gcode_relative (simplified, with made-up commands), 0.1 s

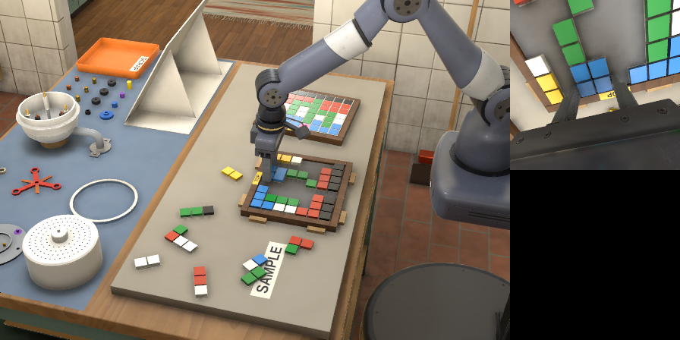R 558 174 56, 1 0 -100, 0 100 0, 51. Base. Camera 261 1429 1035, 20 -77 -61, -97 -26 0

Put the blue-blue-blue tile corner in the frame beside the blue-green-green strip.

G91 G1 X-0.1 Y-0.1 Z-1.0 A0.0 B0.0 C0.0 S47.6
